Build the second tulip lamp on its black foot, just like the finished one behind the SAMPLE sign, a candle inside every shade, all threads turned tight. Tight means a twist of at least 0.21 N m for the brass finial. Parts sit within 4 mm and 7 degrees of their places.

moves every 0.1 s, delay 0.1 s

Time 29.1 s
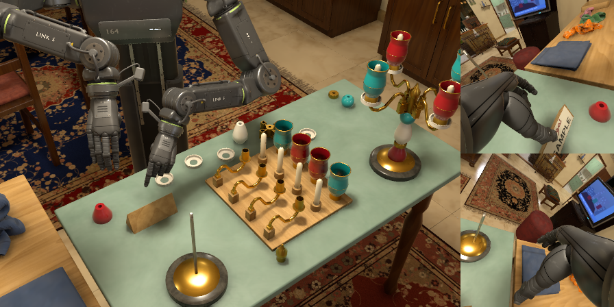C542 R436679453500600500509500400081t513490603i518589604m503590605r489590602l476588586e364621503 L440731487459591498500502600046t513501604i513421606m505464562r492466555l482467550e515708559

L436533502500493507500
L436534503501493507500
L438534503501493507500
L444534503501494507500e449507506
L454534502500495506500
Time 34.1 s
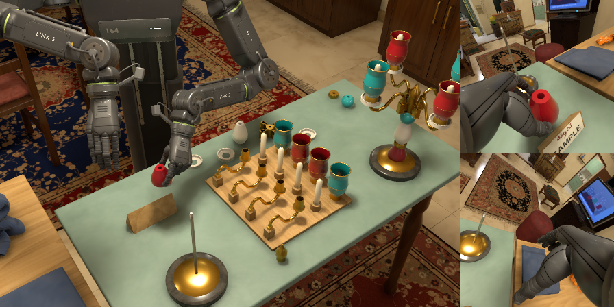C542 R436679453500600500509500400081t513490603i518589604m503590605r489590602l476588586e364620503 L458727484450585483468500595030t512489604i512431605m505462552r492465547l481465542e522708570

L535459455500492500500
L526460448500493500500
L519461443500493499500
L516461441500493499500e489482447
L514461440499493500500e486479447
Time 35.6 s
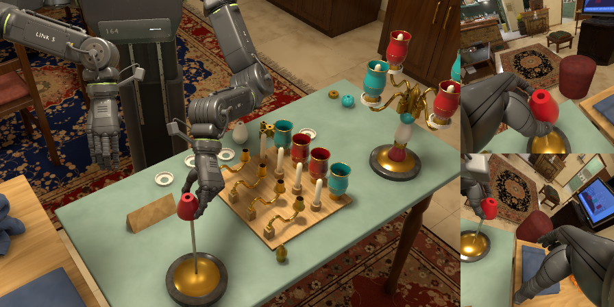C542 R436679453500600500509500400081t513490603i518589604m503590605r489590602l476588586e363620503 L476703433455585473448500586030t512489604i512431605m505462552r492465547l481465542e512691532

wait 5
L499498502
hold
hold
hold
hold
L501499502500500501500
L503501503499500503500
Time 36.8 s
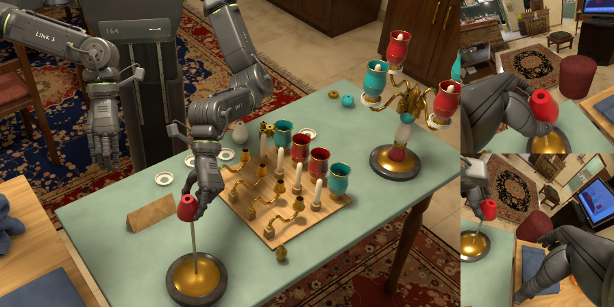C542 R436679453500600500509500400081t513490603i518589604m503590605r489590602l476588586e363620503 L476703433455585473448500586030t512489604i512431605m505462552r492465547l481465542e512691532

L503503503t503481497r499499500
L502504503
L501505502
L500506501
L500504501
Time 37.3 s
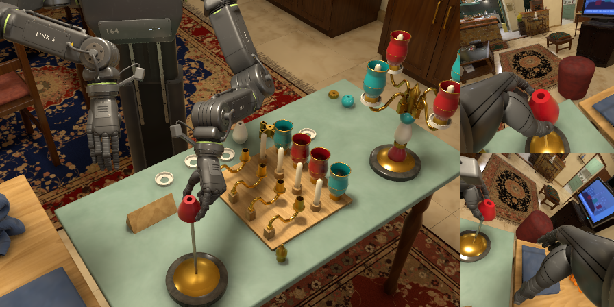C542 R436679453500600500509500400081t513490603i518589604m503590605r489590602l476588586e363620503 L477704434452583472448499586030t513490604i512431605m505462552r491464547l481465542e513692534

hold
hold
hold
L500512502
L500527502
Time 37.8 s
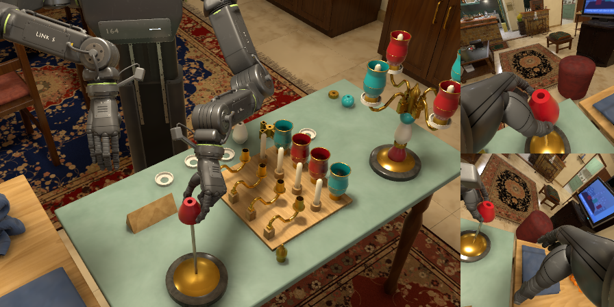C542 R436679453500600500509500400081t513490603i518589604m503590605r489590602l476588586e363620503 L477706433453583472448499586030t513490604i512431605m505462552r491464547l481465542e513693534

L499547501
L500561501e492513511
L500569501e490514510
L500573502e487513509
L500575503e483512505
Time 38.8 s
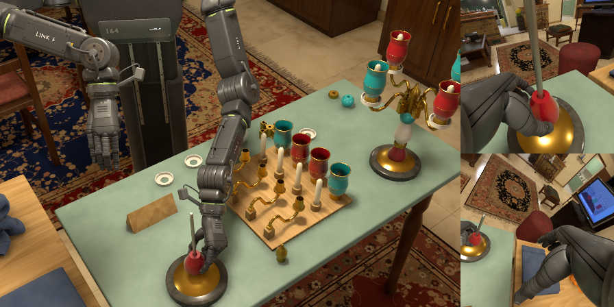C542 R436679453500600500509500400081t513490603i518589604m503590605r489590602l476588586e364620503 L477755433452583472449499586031t512490604i512430605m505462552r491464547l481465542e502701538

L500516502i500499500
Lt501502500i501498500
Lt500502500i500498500
Lt500506500i500495500m500500502r500501501l500500501
Lt500509500i500492500m500500505
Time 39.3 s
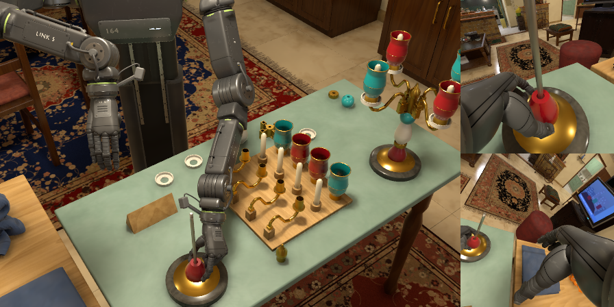C542 R436679453500600500509500400081t513490603i518589604m503590605r489590602l476588586e364620503 L477759434452583472448499586036t512493605i512426605m505463553r491464547l481465543e500701537

Li500494500m500502506r500502505l500501503
Lm500501506r500501503l501502504
Lm500500505r500501506l501501505
L503495504m500500502l501500503
L509487507m500500503r500500504l500500502
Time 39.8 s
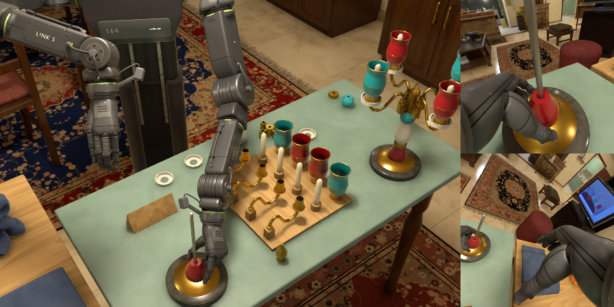C542 R436679453500600500509500400081t513490603i518589604m503590605r489590602l476588586e364620503 L477759434453583472448499586047t513501605i512421605m505464561r491466553l482467548e500701537

L515479510m500500502l500500501
L518472512l500500501
L518466512500502500500t500495500i500505500l501500501
L515459510500507500500
L510457516500512500500e539487509
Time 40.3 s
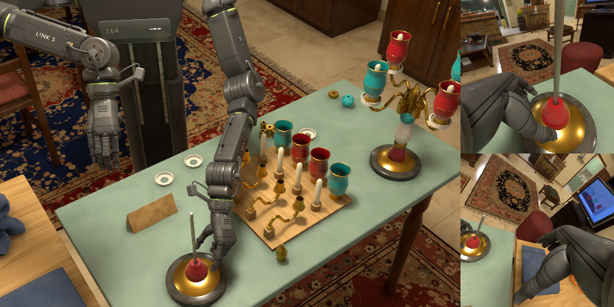C542 R436679453500600500509500400081t513490603i518589604m503590605r489590602l476588586e363620503 L484748437452584473449500586041t513498605i512424605m505464563r491466555l482467550e510701543

L506462528500518500500t500496500i500504500
L504473545500522500500t500496500i500504500
L503487560500524501500t500496500
L503496570500525501500i500503500m500500499
L503502574500524501500t500491500i501509500m500500498r500500498l500500499
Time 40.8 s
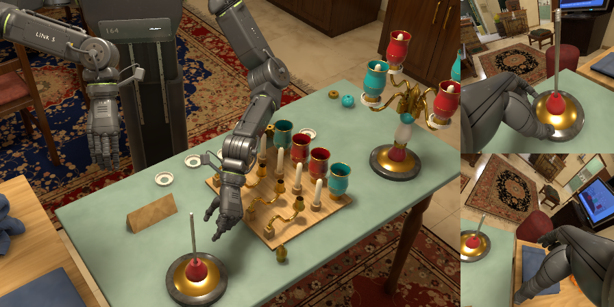C542 R436679453500600500509500400081t513490603i518589604m503590605r489590602l476588586e363620503 L486739454447584485474500597034t513493605i512429605m505464563r491466556l482467550e528697554

L503504575500524501500t500499500i500502500m501500500r501500500l500500501
L502505575501524501500t500501500i500498500m500500501l500500501
L502504575501524500500r500500501
L502504575500524500500
L502504575500524500500
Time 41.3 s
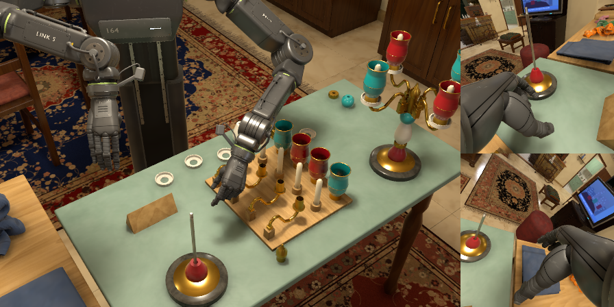C542 R436679453500600500509500400081t513490603i518589604m503590605r489590602l476588586e364620503 L487740484446584503505500600032t513492605i512430605m505464563r492466555l482467550e545687572

L503504575500524501500
L503504575501524501500
L503505575501524501500
L502505575501523500500
L502505574500523500500
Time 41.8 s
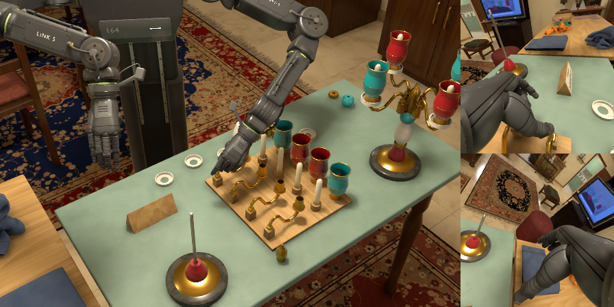C542 R436679453500600500509500400081t513490603i518589604m503590605r489590602l476588586e364620503 L489742513449584519536500593033t513492605i512430605m505464563r492466556l482467550e554673583

L502504574500523500500
L502504574500524500500
L503504574500524500500
L506505574500524500500
L512505573500525500500
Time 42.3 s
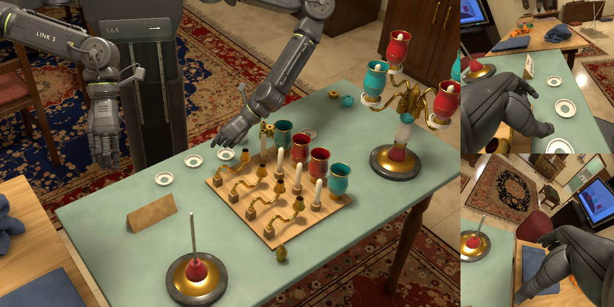C542 R436679453500600500509500400081t513490603i518589604m503590605r489590602l476588586e364620503 L490744543458584534563501577033t513492605i512430605m505464563r492466556l482467550e559661590

L521505570501525500500
L532505565501526500500
L543505558501525500500
L551504552500525500500
L557504547500524500500
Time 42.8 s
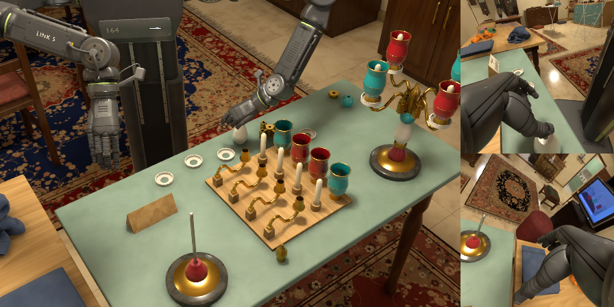C542 R436679453500600500509500400081t513490603i518589604m503590605r489590602l476588586e364620503 L503746568472584546585501552033t513492605i512430605m505464563r492466556l482467550e561648588

L560504544500524500500
L562504543500524500500
L562504543500524499500
L562504543500523499500
L562505543500523499500
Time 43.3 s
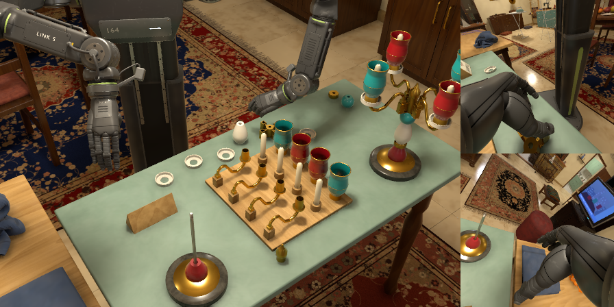C542 R436679453500600500509500400081t513490603i518589604m503590605r489590602l476588586e364620503 L527748585487585552597501523033t513492605i512430605m505464563r492466556l482467550e561642585

L562505543500524499500
L562505543500524499500
L561504544500524499500
L561504544500524499500
L561504544500524498500
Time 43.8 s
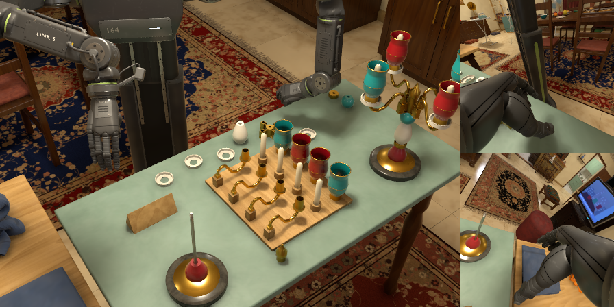C542 R436679453500600500509500400081t513490603i518589604m503590605r489590602l476588586e363620503 L551750601503585553600502492033t513492605i512430605m505464563r492466556l482467550e561644586

L562504544500524498500
L562504544500524498500
L562504544500524499500
L561504544500524499500
L558505542500523499500
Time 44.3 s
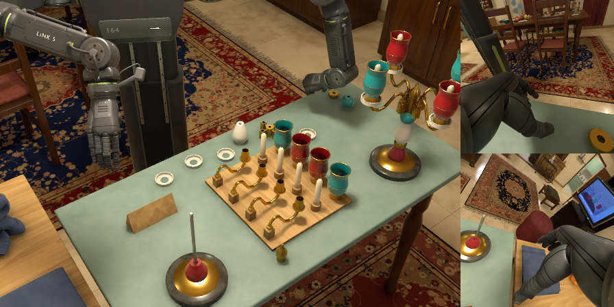C542 R436679453500600500509500400081t513490603i518589604m503590605r489590602l476588586e363620503 L576752618519585549592501461033t513492605i512430605m505464563r492466556l482467550e561649590

L552509539500521498500
L541514531500517498500
L527521520
L514521511
L505515505
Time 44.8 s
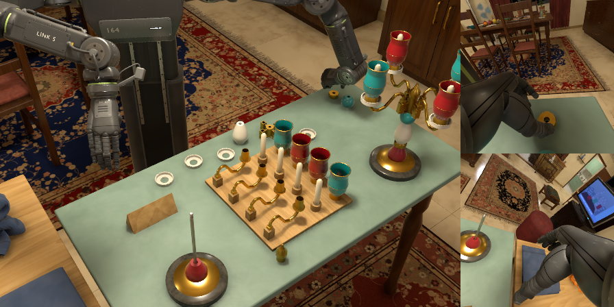C542 R436679453500600500509500400081t513490603i518589604m503590605r489590602l476588586e363620503 L592758628529585544583501444033t513492605i512430605m505464563r492466556l482467550e558660596

L501508502
hold
hold
hold
hold
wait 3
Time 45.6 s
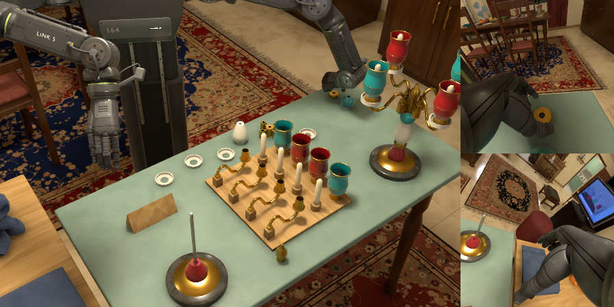C542 R436679453500600500509500400081t513490603i518589604m503590605r489590602l476588586e363620503 L592760629530585543582500443033t513492605i512430605m505464563r492466556l482467550e557663597

hold
L498507500
L498515501t500497500i500502500
L498521501t500491500i500508500
L498521501t500488500i500512500
L498515500t500498500i500504500
Lt501494499i501506499m500500499r500500499l500500499
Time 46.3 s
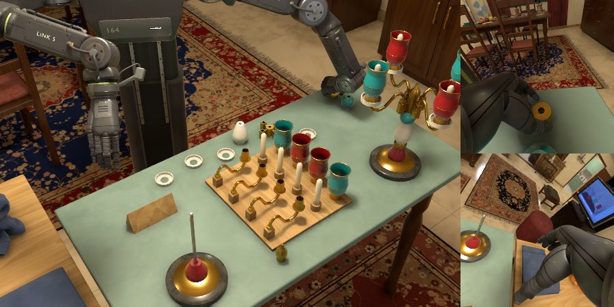C542 R436679453500600500509500400081t513490603i518589604m503590605r489590602l476588586e363620503 L592766629530585544582500443020t513483605i513438606m505464563r492466556l482467550e554672598

Lt500492498i501508498m500500498r500500498l500500498
Lt501490498i501509498m500500497
Lt500490498i501509498m500500497r500500498l501500498
Lt500493499i501507499m500500497r500500498l501500498
Lm500500497r500500498
L499497501r500500498l500500498
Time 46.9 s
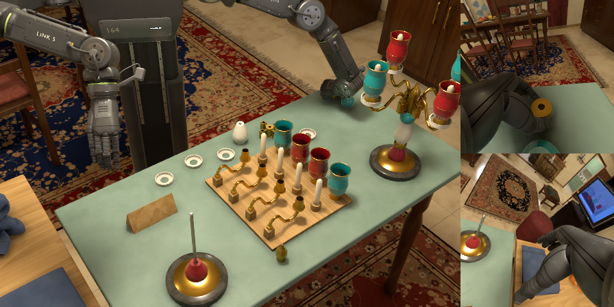C542 R436679453500600500509500400081t513490603i518589604m503590605r489590602l476588586e364620503 L592768629530585544582500443019t513482604i513439605m505463558r492466552l483467547e553673598

L500487501i500508499m500500497r500500498l500500498
L499476500
L495466496500498500500t501492499m500500498r500500498l500500498
L488461488500495501500t501490498i501510498m500499498r500500498
L477464474500489501500t501488497i501512497r500499498l500499498
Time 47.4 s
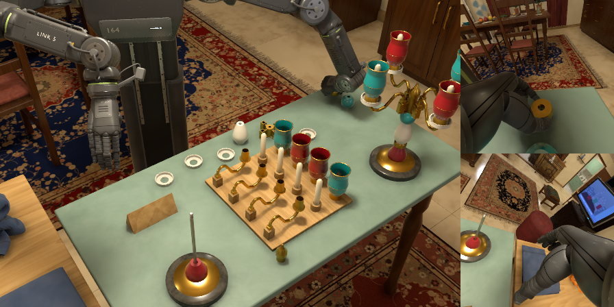C542 R437679453500600500509500400081t513490603i518589604m503590605r489590602l476588586e363620503 L591761628531585543582499443019t513482604i512439605m505463555r492466550l482467545e558661596

L467470460500483501500t501486497i502514497
L459475450500479500500t501485496i502515496m500500499r500499499
L455478445500477500500t502483496i503517496r500499499l500499499
L453478444500476501500
L453478443500476501500
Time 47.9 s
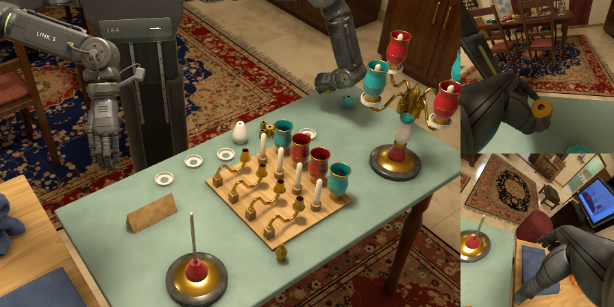C542 R436679453500600500509500400081t513490603i518589604m503590605r489590602l476588586e363620503 L578750611520585549593499464018t512482604i513439605m505463553r492465548l482465543e561647588

L453478443500476501500r499499499
L454479443500476501500
L453479443500476501500
L454479443500476501500
L454478443500476501500
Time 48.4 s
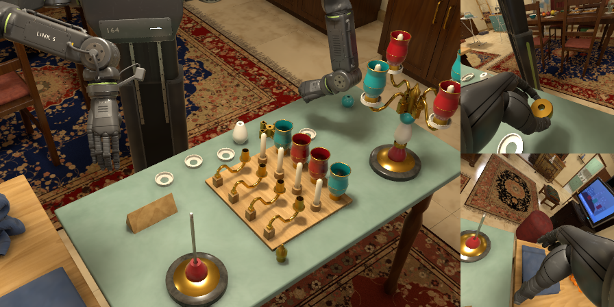C542 R436679453500600500509500400081t513490603i518589604m503590605r489590602l476588586e363620503 L560742589504585553600499494018t512482604i514439605m505463553r491464547l482465543e561639583

L453478444500476501500
L453478443499475501500
L453478444499475501500
L454478444499476501500
L454479443499476501500
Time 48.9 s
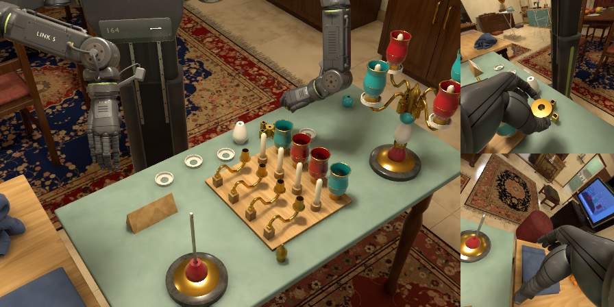C542 R436679453500600500509500400081t513490603i518589604m503590605r489590602l476588586e363620503 L541734566487585551597499526018t512482604i514439605m505463553r491464547l482465543e561634581

L454479443499476501500
L455479442500476501500t504483496
L457478441500475501500
L460478439499475500500
L463478438499475500500
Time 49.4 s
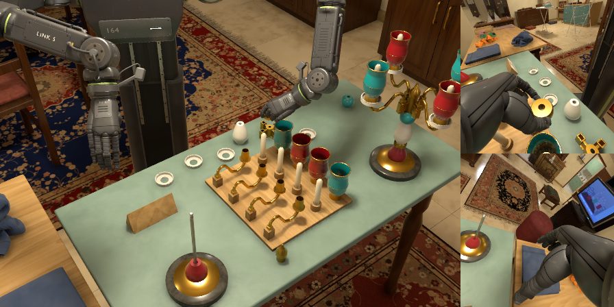C542 R436679453500600500509500400081t513490603i518589604m503590605r489590602l476588586e364620503 L524727544471584545584499555018t514482604i514439605m505463553r491464547l482465543e561635582

L465478436499476500500
L468478435499476501500e499560517
L472478433499475501500e494575513
L474478432498475500500
L473477431498475500500
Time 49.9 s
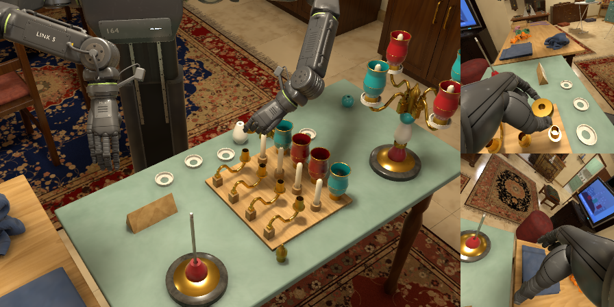C542 R436679453500600500509500400081t513490603i518589604m503590605r489590602l476588586e364620503 L511719518459584534563499578018t514482604i514439605m505463553r491464547l482465543e560655586

L471477431498476500500
L470477431499476500500
L470477431499476500500
L470477432499475500500t500483496i501517495
L471477432498475500500
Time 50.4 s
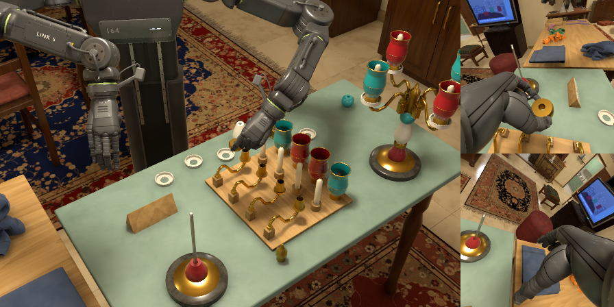C542 R436679453500600500509500400081t513490603i518589604m503590605r489590602l476588586e364620503 L500711491451585520535498594018t515482604i514439605m505463553r491464547l482465543e554673573

L471477432498475500500
L471477432498476500500
L471477432499476500500
L470477433499476500500
L470476433499476500500
